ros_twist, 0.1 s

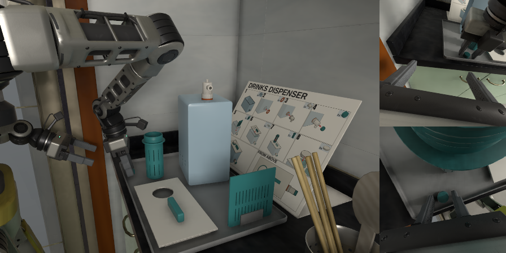R 342 31 851, 22 -10 -97, -42 -91 0, 38. L 263 151 880, 83 -32 -45, -36 -93 0, 110. Base. Camera 59 -656 1205, 58 76 -29, 80 -60 -1

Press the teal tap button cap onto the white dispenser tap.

right_twist: {linear: {x: 0.004, y: -0.001, z: -0.002}, angular: {x: 0.00, y: 0.00, z: 0.00}}
right_gripper: {position: 0.000}
left_twist: {linear: {x: 0.000, y: 0.000, z: 0.000}, angular: {x: 0.00, y: 0.00, z: 0.00}}
left_gripper: {position: 0.110}
cmd_vel: {linear: {x: 0.000, y: 0.000}, angular: {z: 0.00}}
